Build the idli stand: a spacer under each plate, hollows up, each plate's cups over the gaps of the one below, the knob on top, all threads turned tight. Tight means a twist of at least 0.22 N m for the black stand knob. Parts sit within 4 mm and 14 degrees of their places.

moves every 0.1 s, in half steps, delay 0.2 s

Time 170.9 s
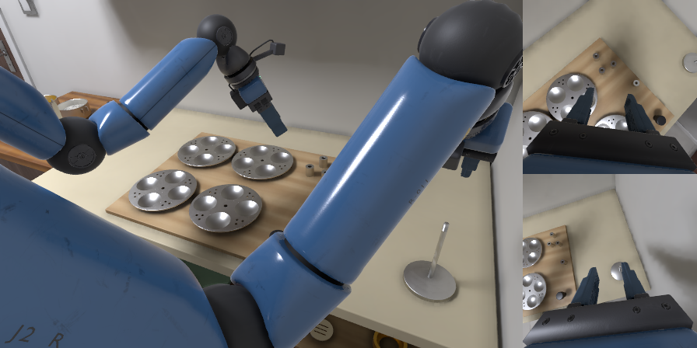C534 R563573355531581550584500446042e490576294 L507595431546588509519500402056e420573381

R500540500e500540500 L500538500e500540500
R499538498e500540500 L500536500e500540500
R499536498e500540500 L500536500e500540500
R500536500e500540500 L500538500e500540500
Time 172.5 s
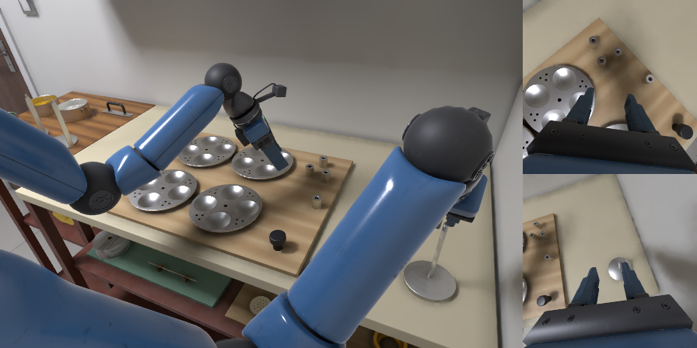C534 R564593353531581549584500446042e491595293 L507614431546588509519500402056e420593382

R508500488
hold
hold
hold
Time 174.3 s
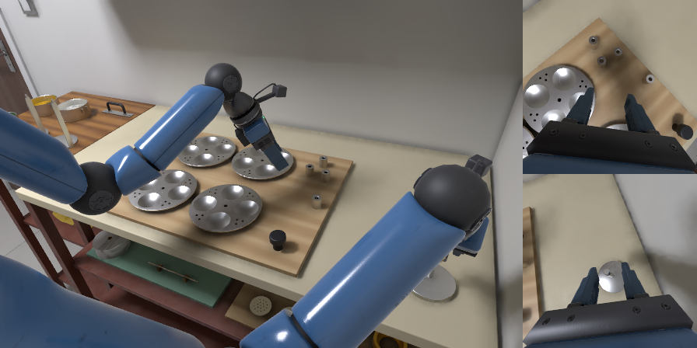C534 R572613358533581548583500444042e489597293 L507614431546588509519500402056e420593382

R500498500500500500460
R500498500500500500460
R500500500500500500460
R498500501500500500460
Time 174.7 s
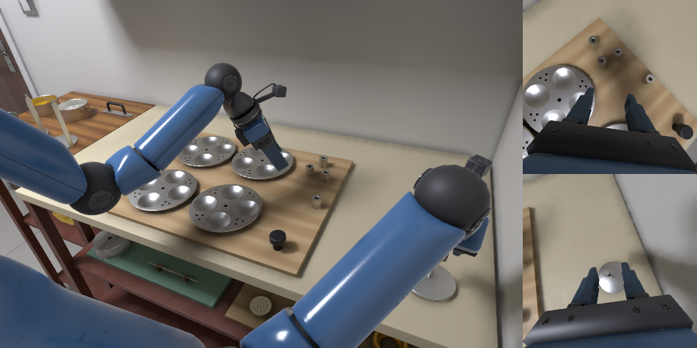C534 R572613358533581548583499444032e489597293 L507614431546588509519500402056e420593382

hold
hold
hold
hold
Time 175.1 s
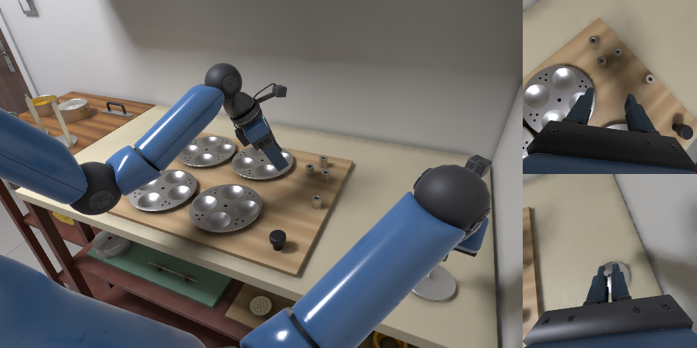C534 R572613358533581548583500444012e489597293 L507614431546588509519500402056e421593382

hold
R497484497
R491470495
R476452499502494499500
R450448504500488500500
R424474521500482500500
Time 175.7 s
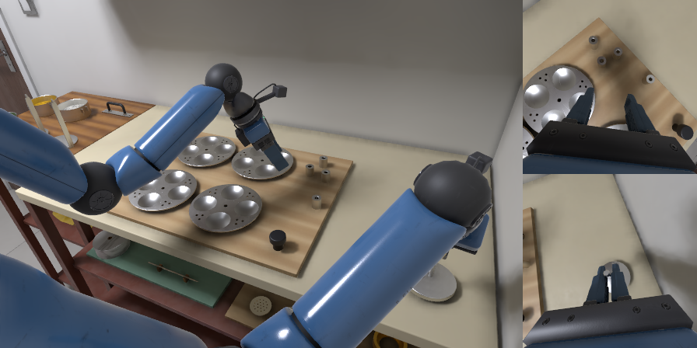C534 R571609357533581549583500444013e489596293 L508614431546588509519500402056e420593382

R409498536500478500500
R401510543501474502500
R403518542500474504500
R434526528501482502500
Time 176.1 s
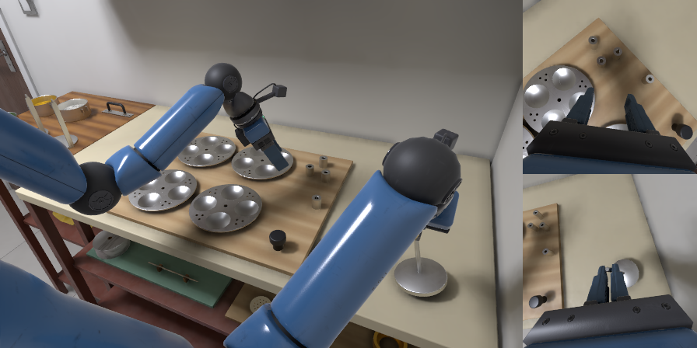C534 R554603363527581553590499457009e482599293 L507614430546588509519500402056e420593382

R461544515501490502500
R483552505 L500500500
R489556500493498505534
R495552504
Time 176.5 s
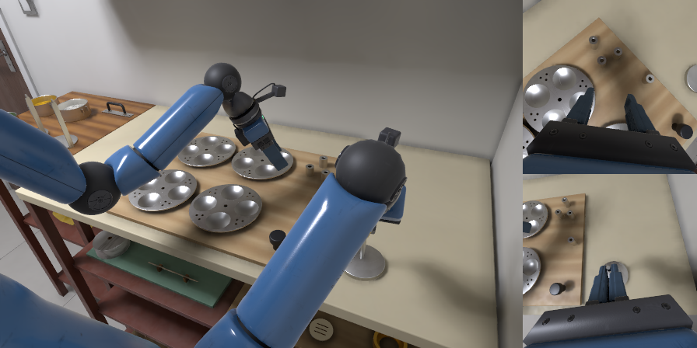C534 R542606368522578559594499466008e476601291 L507614430546588509518500402056e421592382

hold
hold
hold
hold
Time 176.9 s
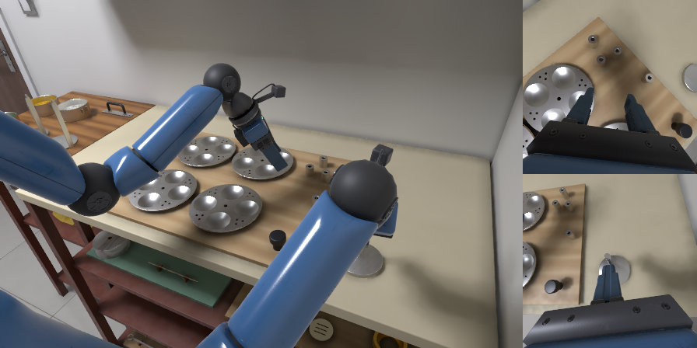C534 R541613369519581556595500468010e475602291 L507615431546588509519500402056e420593382

hold
hold
hold
hold
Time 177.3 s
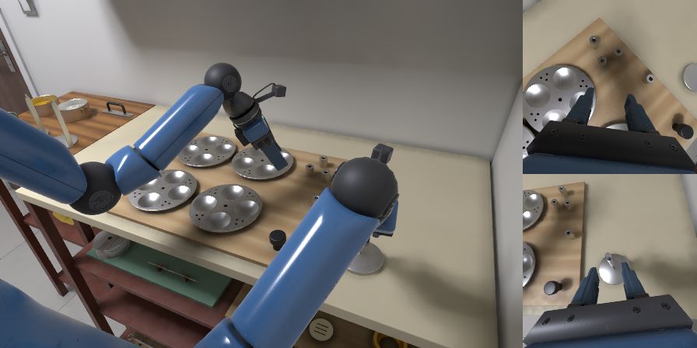C534 R541613368519581556595500467042e475602291 L507614431546588509519500402056e420593382

hold
hold
hold
hold
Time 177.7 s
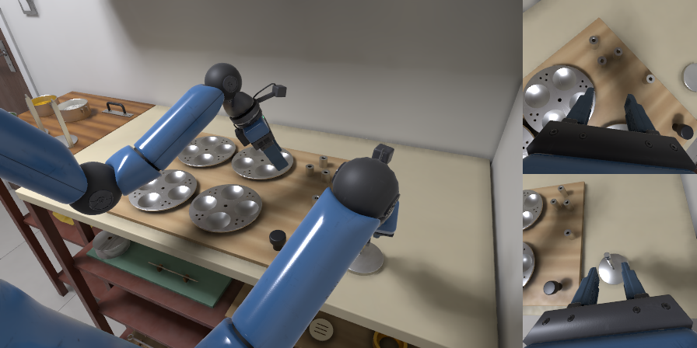C534 R541613369519581556595500467042e475602291 L507614431546588509519500402056e420593382

R495496487 L509502505500502500486
R489492472500498500514 L518506514500504500500
R475488454501496497500 L531510524500508500500
R463484444503492492500 L544512530500510500500
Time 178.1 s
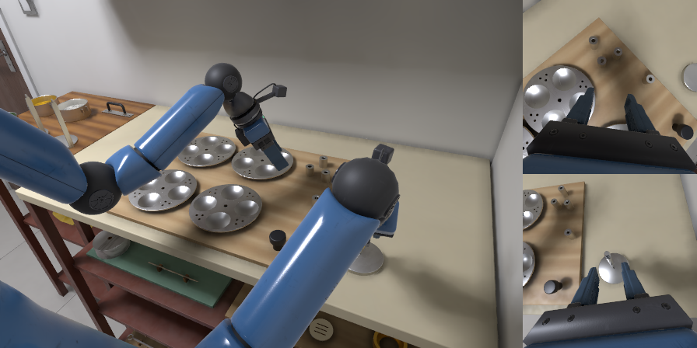C534 R540612367519581556595500467042e474603289 L509615432546588508517500402056e422591383

R449490462505486485500 L548514535500512500500
R441496491506480478500 L545514534500510500500
R438500505508478476500 L534510527502508499500
R439500509509478475500 L523506519501506497500
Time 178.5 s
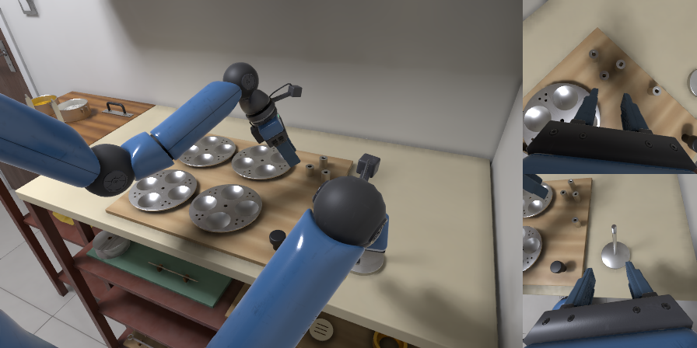C534 R531610358521578560597493475056e463606280 L518618438546589504510500400042e430583390

R438500507509478473500 L510502509
R438498507507478474500 L503498501500500500500
R438498507507480474500
R438500507508480471500
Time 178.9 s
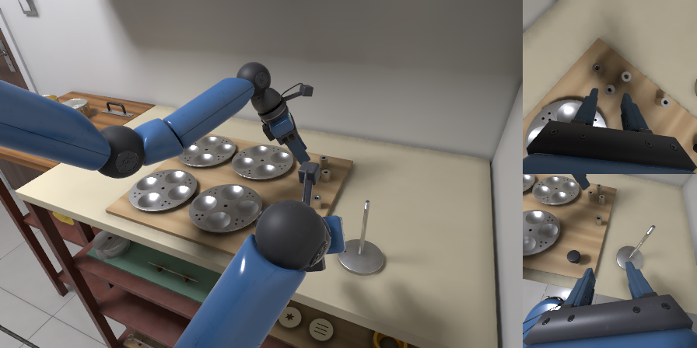C534 R518610360525569568596474491056e451607271 L523619442547588503506500400042e432580392

R440500506507480469500
R438498507506482472500
R438500507506484472500
R440500506505484470500
